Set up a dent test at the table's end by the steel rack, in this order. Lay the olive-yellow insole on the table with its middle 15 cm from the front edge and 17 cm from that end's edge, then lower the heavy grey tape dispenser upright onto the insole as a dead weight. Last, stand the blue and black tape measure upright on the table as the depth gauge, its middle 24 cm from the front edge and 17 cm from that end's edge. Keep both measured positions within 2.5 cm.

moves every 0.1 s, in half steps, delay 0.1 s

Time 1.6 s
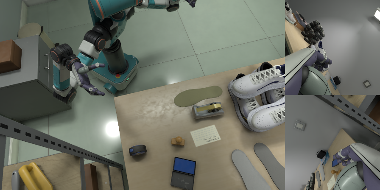C565 R442662341599494487490540409093t515490622i521603619m504605623r487605619l472601598e369731360 L535669457467483407406501533093t515510622i521397619m504395623r487394619l472399598e532751548

hold
R498494501 L498494501
R496482501e506488498 L497482503e495478510
R495466504499500498500e508474499 L495466504499500498500e489462517
R493454505e504462500 L495454504e488450515
R496448501e500450500 L498448501e494444513
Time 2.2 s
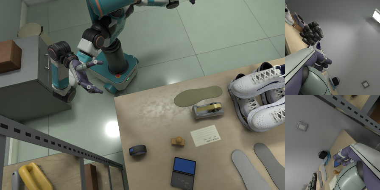C565 R441655341599493487491540409093t515490622i521603619m504605623r487605619l472601598e370725359 L535662458467483407406502533093t515510622i521397619m504395623r487394619l472399598e530743551

R499450503e498450501 L498448501e493446509
R499454503e497454503 L498452501e489452506
R500456500e497456503 L500456500e489454506
R500456500e497458503 L500458500e489456506
R500458500e497458503 L501458502e489456506
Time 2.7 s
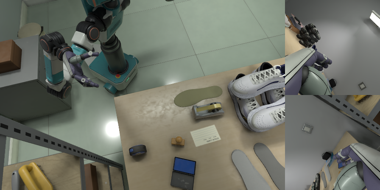C565 R441642342599493487491540409093t515490622i521603619m504605623r487605619l472601598e369712360 L534649458467483407406501533093t515510622i521397619m504395623r487394619l472399598e528729552

R501462497e498462505 L500460500e489460504
R502460499e500462504 L502460499e489460504
R502458499e501458502 L502458499e491456503
R502460499e503462501 L502462499e491458503
R502474499e508474504 L503474497501500502500e485468506
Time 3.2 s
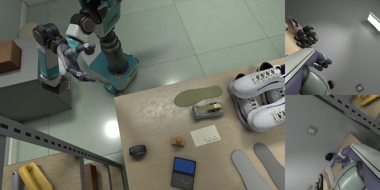C565 R442631341599493487491540409093t515490622i521603619m504605623r487605619l472601598e369700361 L535638458467483407406501533093t515510622i521397619m504395623r487394619l472399598e525717553

R503488497501500502500e511490502 Le485482506
L502498499
hold
R500498500 L500498500
R496496501 L498496501
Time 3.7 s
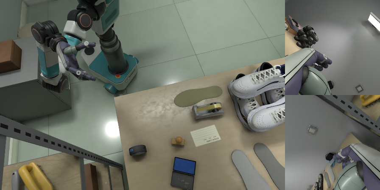C565 R443630341599494487491540409093t515490622i521603619m504605623r487605619l472601598e371699361 L536637458467482407406500533093t515510622i521397619m504395623r487394619l472399598e523715554

L498496501
hold
Ri501500500r500493502l500498501
Ri502500500m501500500r500464501l501481507
Rm502500500r501442485l504457503
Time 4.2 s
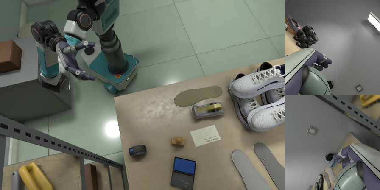C565 R442630341599494487490540409093t515490622i522603619m504605623r487595622l472597601e371699361 L535636457467482407406501534093t515510622i521397619m504395623r487394619l472399598e523715554

Rm502500500r503438464l509439482
Ri501500500r504460461l509451468
Rr503483471
Rr501496487l503492484
Rl502498494
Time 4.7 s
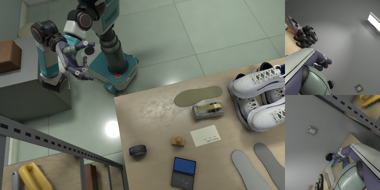C565 R442630341599494487490540409093t515490622i524603619m506605623r491532581l481533574e371699361 L535636457467482407406501534093t515510622i521397619m504395623r487394619l472399598e523715554

R502500499r500500498
R506502498r500500498l501500498
R510506492503500501500
R519512487504498500500e514506497
R525516482505496502500e519512495
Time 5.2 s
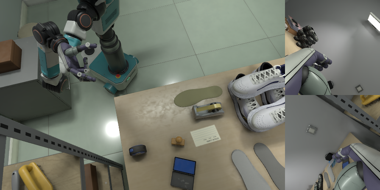C565 R445631339599495488491541409093t515490622i524603619m506605623r491532578l481532571e372700361 L535636458467482407406501533093t515510622i521397619m504395623r487394619l472399598e523715554

R532520478505496502500e522510496 L498498501
R543526473506496504500e526512495
R554534472507496506500e532514495
R564540470507496506500e534514494
R571544472507494508500e538514494
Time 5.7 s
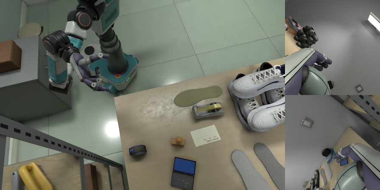C565 R456639333600500491492546411093t515490622i524603619m506605623r491532578l481532571e377702360 L535636458467483407406501533093t515510622i521397619m504395623r487394619l472399598e523715554

R580550475507492508500e543514495
R587554481506492511500e545514496
R593560487503492514500e549512495
R602562494501490515500e554510495
R610566502499490515500e556508496
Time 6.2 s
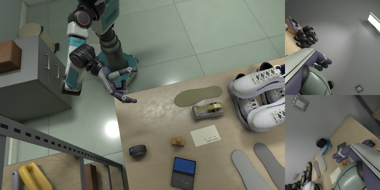C565 R480654327599510499494549413093t515490622i524603619m506605623r491532578l481532571e389706358 L535636458467482407406501533093t515510622i521397619m504395623r487394619l472399598e523715554

R612568510495490517500e559504498
R612570521492488520500e559502499
R613570529491486521500e560498501
R609568535488486519500e560496501
R604568540484486521500e559494504
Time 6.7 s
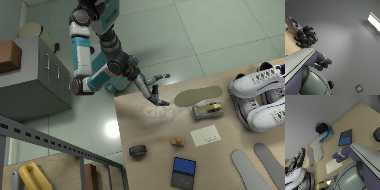C565 R512674333595528510496543410093t515490622i524603619m506605623r491532578l481532571e406707358 L535636458467482407406501533093t515510622i521397619m504395623r487394619l472399598e523715554

R599568544482486521500e557490505
R590562548480486520500e555486505
R581560547477486519500e551486505
R572556546477486519500e547484506
R563552543476488517500e545484507
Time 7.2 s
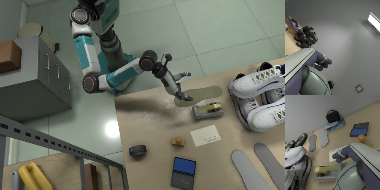C565 R539695347585551515503523403093t515490622i524603619m506605623r491532578l481532571e424703359 L535636457467482407406501533093t515510622i521397619m504395623r487394619l472399598e523715554

R554546538476488515500e541484506
R547542534478488515500e537484508
R538534529480490514500e532484507
R530528523481492511500e528486507
R526524518484492508500e521488505
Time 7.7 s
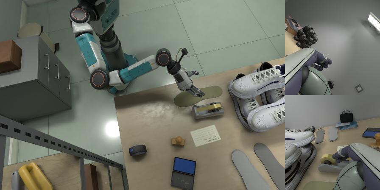C565 R550705355577563511511505401093t515490622i524603619m506605623r491532578l481532571e432699361 L535636458467482407406501533093t515510622i521397619m504395623r487394619l472399598e523715554

R518518515488494507500e517490505
R512512510491496505500e514492503
R509508507494498502500e507496502
hold
R498496501498500501500
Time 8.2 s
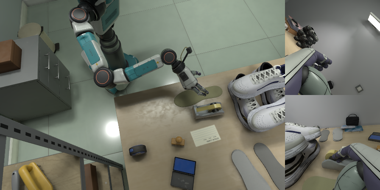C565 R555710358573568508515496401093t515490622i524603619m506605623r491532578l481532571e437697362 L535636458467482407406501533093t515510622i521397619m504395623r487394619l472399598e523715554

hold
R497500499
hold
R499504498t500504500i500497501m500496500
R505512496t500505500i500494502m500493500
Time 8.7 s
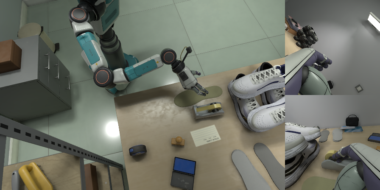C565 R554710357573568508515495401093t515490622i524603619m506605623r491532578l481532571e437697362 L535636457467482407406501533093t515510622i521397619m504395623r487394619l472399598e523715554

R507518495t500505500i500492502m500495500
R508520497t500505500i500497501m500495500
R508520497t500505500i500498501m500496500
R509520497t500502500i500498501m501500500
R509520495t500507501i500494501m500497500r500499499l501500499
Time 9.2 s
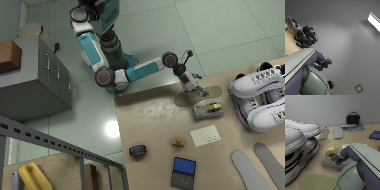C565 R556716356573568508515495401083t515498622i524596621m506597623r491532578l481532571e438700363 L535636458467482407406501533093t515510622i521397619m504395623r487394619l472399598e523715554

R507520495t500501500i500499500m500498500r500499500l501500500
R506520493t500507500i500498500m500496500r500500499l501500500
R506520493t500499500i500502500m500499500r500500501
R507518495t500498500r500501500
R507520495m500501500r499500500
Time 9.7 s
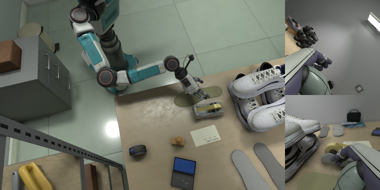C565 R559721354573568508515495401078t515502623i524594622m506594623r491531578l482532571e439702365 L535636458467482407406501533093t515510622i521397619m504395623r487394619l472399598e523715554

R505520496r500500499
R505520496e501502502
R503520497
R501520497
R500522500
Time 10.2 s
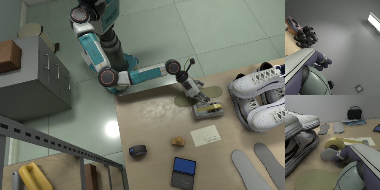C565 R560727353573568508515495401080t515500622i524595622m506595623r491532578l482532571e440703366 L536636457467482407406501533093t515510622i521397619m504395623r487394619l472399598e523715554

R498518501 L498498501
R498512501
R500506500
R503506501 L501500502
Rt499500499
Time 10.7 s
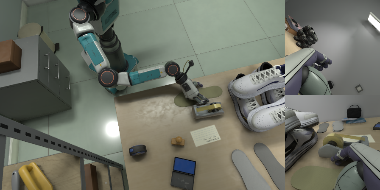C565 R560730353573568507515495401080t516500622i524595622m507595623r491532578l482532571e439705367 L535636458467482407406501533093t515510622i521397619m504395623r487394619l472399598e523715554

Rm499500500
Rt498500499
R501504502t499504500i500496501m499496500
R500502500t499507500i500493501m499492500
Rt499510500i500490501m499489500
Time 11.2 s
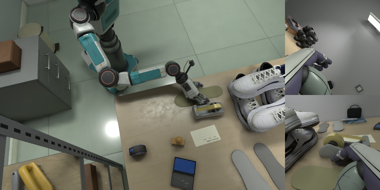C565 R560730353573568507515495401078t516501622i524593622m507595623r491532578l482532571e439705367 L535636458467482407406501533093t515510622i521397619m504395623r487394619l472399598e523715554

Rt499510501i500495501m499492501
Rt500503500i500497500m499497500r500499498l501500499
Rt500502500i500498500m499498500r500499496l501499497
Rl502499496
Rt500502500i500498500m499497500r500499496l501499496
Rt500503500i500498500m499496500r500499496l501500497
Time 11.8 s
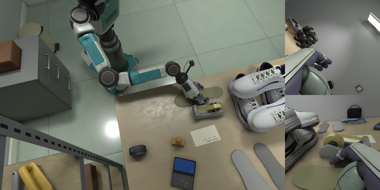C565 R560730353573568507515495401062t515510622i524584623m507590623r492531575l482531568e439705367 L535636458467482407406501533093t515510622i521397619m504395623r487394619l472399598e523715554

Ri500497500m499495500r500499496l501500497
R494502500r500499496
Rt500502500m499494500r500500496l501500498
Rt500502500i500498500
R500498500500500500500t500503500m499495500
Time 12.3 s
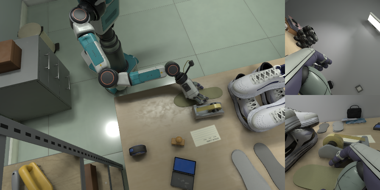C565 R559730353573568507515495401057t516512622i524581623m507588623r492530571l483531563e439705366 L535636458467482407406501533093t515510622i521397619m504395623r487394619l472399598e523715554

Ri500498500
R501500502t500503500i500498500m499495500
R497500499t499503500i500498500
Ri500498500m500495500
hold
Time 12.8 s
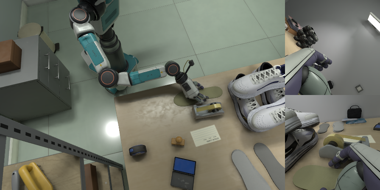C565 R560729353573568507515495401052t516514622i524578623m507585623r492530570l483531562e439705366 L535636458467482407406501533093t515510622i521397619m504395623r487394619l472399598e523715554

R499502498t499504500i500498500
R500504500
R491506499r499500500l501500502
R480506497t499503499r500500501
R460504491500498500500t498501499r500500502l500501503
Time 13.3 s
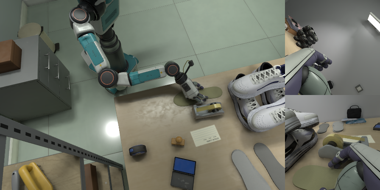C565 R558730353573568507515495401050t517515623i524576623m508584623r492530570l483531563e437706365 L535636458467482407406501533093t515510622i521397619m504395623r487394619l472399598e523715554

R441504485i500501500r500500502l500501503
R431504481501498502500r499500502l500501504
R428504478501498502500r499500502e428490473
R427504476t498501500
R426504474501498502500r500501501l501500502
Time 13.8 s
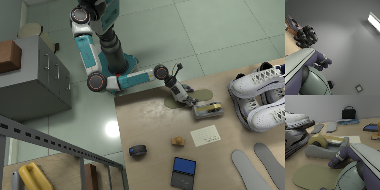C565 R544730349573568508517494402051t517514622i524577623m508583623r491530574l482531566e423705360 L535636458467482407406501533093t515510622i521397619m504395623r487394619l472399598e523715554

R428504471501496502500m499498500
R429504469
R428504467500498500500l500501501
R428504467l500501501e424472490
R428504467501498502500r500499500
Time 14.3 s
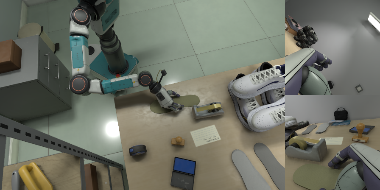C565 R524730340573568510519494402052t518513622i524577623m508583623r492531576l482532568e399700355 L536636458467482407406501533093t515510622i521397619m504395623r487394619l472398598e523715554

R428502467501496502500 L498498501
R431504468
R433504467
R433504469503498501500
R436502470
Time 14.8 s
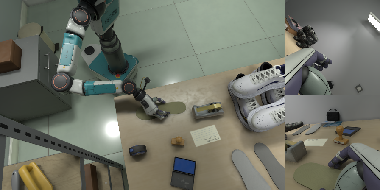C565 R505730332573568512521494402052t517513622i524577623m508583623r492530576l482532568e381692356 L535636458467482407406501533093t515510622i521397619m504395623r487394619l472399598e523715554

R446502475501498502500
R461502482
R474504488
R487504494500500500500
hold
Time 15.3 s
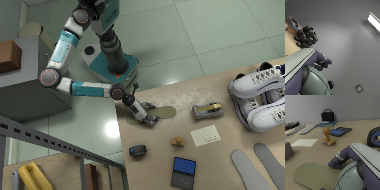C565 R495730327572568513522495403052t517513622i524577623m508583623r492530576l482532568e374688357 L535636458467482407406501533093t515510622i521397619m504395623r487394619l472399598e523715554

hold
R500502500t499501500
R500500500m500499500
Rt500499500m500501500
Ri500501500
Rt500499500i500502500m500502500
R500498500i500501500m500501500
R500486500t500497500i500502500m500503500
R500472500t499493500i500506500m500506500r500500501
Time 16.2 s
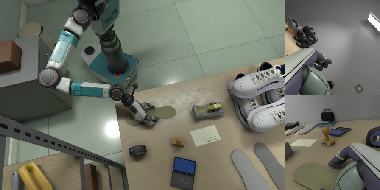C565 R494729327572568513522495403055t517511622i524578623m508585623r492530576l482532568e373687357 L535636458467482407406501533093t515510622i521397619m504395623r487394619l472399598e523715554

R504456500t499491500i500513500m499508500l500500501
R513446501t498490500i500514499m499509500r500501501l500500502
R537448501500500504500t499490500i500513498m499510500
R558456502496502508500t499494500m499506500e562512484
R578468503495504510500e589520482
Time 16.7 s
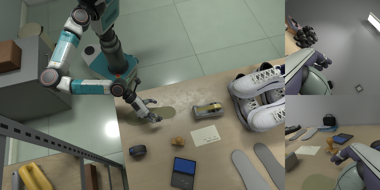C565 R502717327570570512522495403084t515498622i524596622m507598623r492531578l482532570e381687355 L536636457467483407406501533093t515510622i521397619m504395623r487394619l472399598e523715554

R589474504495504510500m500499500e603520485
R595482503498504511500e610516492 L500500500
R594482502496504512500e610508498 L499500498
R592480502495504510500t500501500
R592480502495504510500
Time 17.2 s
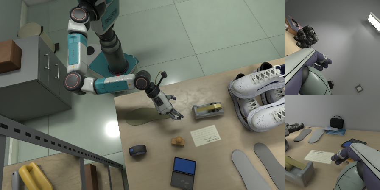C565 R525712327563577508520494402085t515497622i524597621m507598623r492531578l482532570e404690353 L535636458467482407406501533093t515510622i521397619m504395623r487394619l472399598e523715554

R593482504495504510500
R594480506495504510500
R594480506495504510500
R591482503495504510500e608470544
R577484501495504508500e593468545
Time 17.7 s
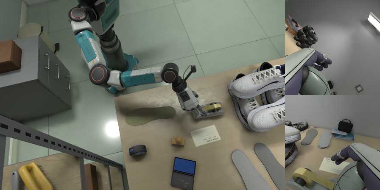C565 R553707328554584503517492402085t515498622i524597621m507597623r492531578l482532570e441686362 L535636458467482407406501533093t515510622i521397619m504395623r487394619l472399598e523715554

R563486503496504506500e575472543 L500498500
R543492501
R527494499499502503500 L500500500
R513496500
R504496500
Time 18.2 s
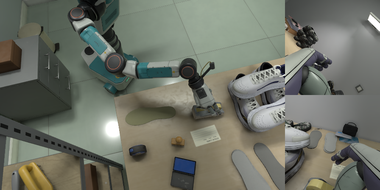C565 R563705328550587500516491402085t515498622i524597621m507597623r492531578l482532570e454681370 L535636458467482407406501533093t515510622i521397619m504395623r487394619l472399598e523715554

hold
hold
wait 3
R497498499
hold
R498498501
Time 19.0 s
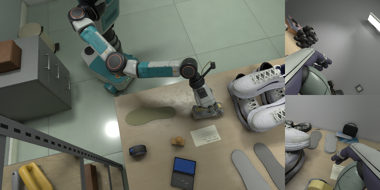C565 R563704328550586500515491402085t515498622i524597621m507597623r492531578l482532570e455681370 L535636458467482407406501533093t515510622i521397619m504395623r487394619l472399598e523715554

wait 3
Rt500498500i499502500m499501500r499501503l500501502
Rt500496500i498505499m498504500r498508523l499506515
Rt500493500i498506498m498506500r495536542l494524531
Rm498506499r497561538l489551531
Ri499503499r498560520l491561514
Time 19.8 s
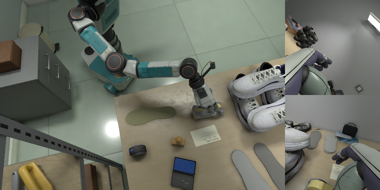C565 R563704328550586500515491402092t515494622i522601620m505601623r490540601l480538586e455681370 L535636458467482407406501533093t515510622i521397619m504395623r487394619l472399598e523715554

Rm499502500
Rr500520497l500521495
Rl501506497
R498506501t500503500i500497501m500495500r500501498l501500500
R498518501t500507500i500494502m500492500r500494499l500498501
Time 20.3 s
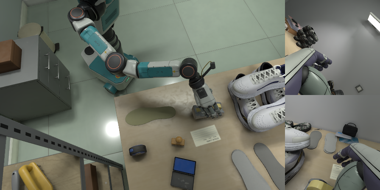C565 R563704328550586500515491402093t515490622i521604619m504605623r487604620l472599600e455681370 L535636458467482407406501533093t515510622i521397619m504395623r487394619l472398598e523715554

R500532500t500510500i500491503m500489500r500490499
R500544500t500504500i500498500m500499500r500496499l500498501
R498552501t500520500i500490502m500495500r500496500l500496502
R498554501t500500499i500498501m500498500r500499500l500501500
R498550501t500501500i500497501m500496500r500498500l500499501
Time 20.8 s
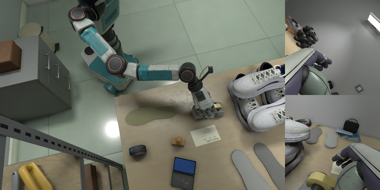C565 R563714328550586500516491402080t515501623i521596621m504597623r487596619l472596602e454686370 L535636458467482407406501533093t515510622i521397619m504395623r487394619l472398598e523715554

R501540502t500494499l500498501
R500532500t500501500i500496501m500498500r500497500
R498524501i500495501m500496500r500495500l501496502
R498516501t500503500m500496500l501496501
Rt500503500m500499500
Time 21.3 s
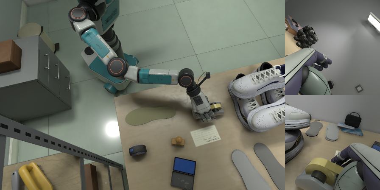C565 R563726328550586500516491402071t515504622i521589623m504591623r487591619l472592603e454692371 L535636458467482407406501533093t515510622i521397619m504395623r487394619l472399598e523715554

Rt500518499i500491501m500496500
Rt500501500i500498500m500497500r500498500l500501500
Rt500498500i500497500m500495500r500495500l500503499
R497498499t499494500i500503500m500495500r500495500l500502500
Rm500495500r500495500l500499501
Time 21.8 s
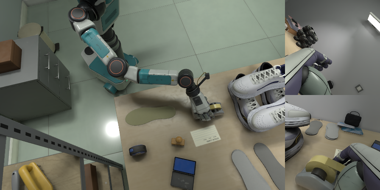C565 R563726328550586500515491402063t515508622i521585623m504586623r487586619l472591603e454692371 L535636458467482407406501534093t515510622i521397619m504395623r487394619l472398598e523715554

Rt500498500i500504500m500495500r500495500l500499500
R503498501m500495500r500495500l500497501
Rm500495500r500495500l500496501
Rm500494500r500495500
R496498501t501515499i500493501m500496499r500499500l500496501
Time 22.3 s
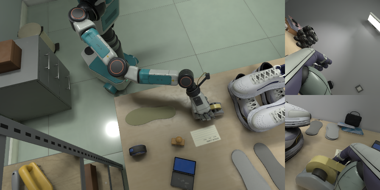C565 R563726328550586500515491402064t515505622i521589623m504580623r487580619l472588604e454692372 L536636458467482407406501533093t515510622i521397619m504395623r487394619l472398598e523715554

Rt502534494i499483501m500491498r500496500l500494502
Rt504548485i499473499m501487496l500494502
R499498498t504546484m501484495r500493499
Rt504547483i500475497m501481495r501491499l500499500
Rt503547482r501491499l500498500
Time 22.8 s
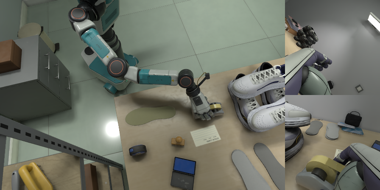C565 R563726328550586500516491402053t517512623i521581624m504578623r487577619l472582606e454692371 L535636458467482407406501533093t515510622i521397619m504395623r487394619l472399598e523715554

hold
Rt501547481i499479497r500492499l500499500
Rl500498501
R499488503
R498478501e498486494
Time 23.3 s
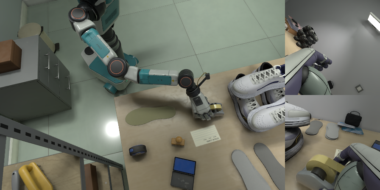C565 R563726328550587500516491402052t518513623i520580623m504578623r487577620l472580607e454692371 L535636458467482407406501533093t515510622i521397619m504395623r487394619l472399598e523715554

R500462500e498478494
R500452500t499547481r501491498l501497500
R498454501
R498466501
R496482501l501500500
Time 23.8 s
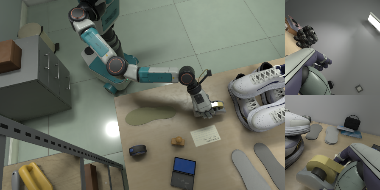C565 R563718328550586500516491402052t517512623i520580623m504578623r487577619l472578607e454687370 L536636458467482407406501533093t515510622i521397619m504395623r487394619l472399598e523715554

R498490501
hold
hold
R499494503
Rt499547481i501479498l500499500
R499494503
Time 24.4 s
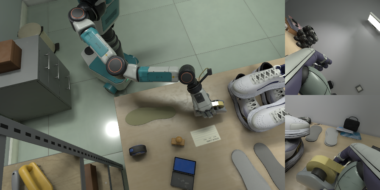C565 R563717328550586500515491402052t517512623i520580623m504578623r487577619l473579607e454687370 L536636458467482407406501533093t515510622i521397619m504395623r487394619l472399598e523715554

R500494504
hold
R499492503
hold
hold
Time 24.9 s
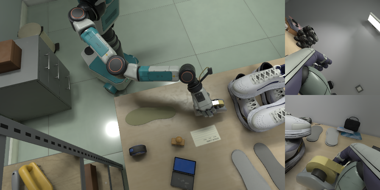C565 R564716329550586500516491402052t515512623i521580623m504578623r487577619l472579607e454687370 L535636458467482407406501533093t515510622i521397619m504395623r487394619l472399598e523715555

R483494500
R468494499
R449494495
R437494497
R421494499e418508458
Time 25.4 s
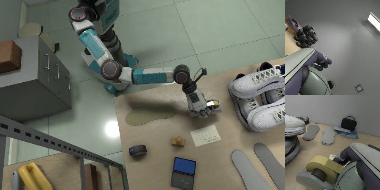C565 R554716328551586500515491402052t515512623i521580623m504578623r487577619l473579607e444689364 L536636457467482407406501534093t515510622i521397619m504395623r487394619l472399598e523715554

R410496499e408506459
R403496497e405504462
R403496497e405500469
R403494497e406498475
R403492497e403494480
